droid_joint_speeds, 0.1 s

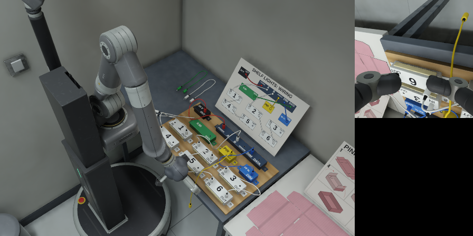R joints 76 16 -12 143 -58 -26 -94, 160 -455 925, 31 -48 -82, 20 88 -44, 30, tips 0 -27 158, 30 125 157, 0 25 160, -30 125 157. Torso joints 753. Base. Camera -321 -952 2187, 40 50 -76, 78 -63 0

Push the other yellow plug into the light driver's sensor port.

[0.56, 0.48, -0.06, -0.17, -0.21, -0.80, 0.66, 0.81, 0.000, 0.000, 0.000, 0.000, 0.000, 0.000, 0.000, 0.000, 0.000, 0.000, 0.000, 0.000, 0.000, 0.000, 0.000, 0.00]
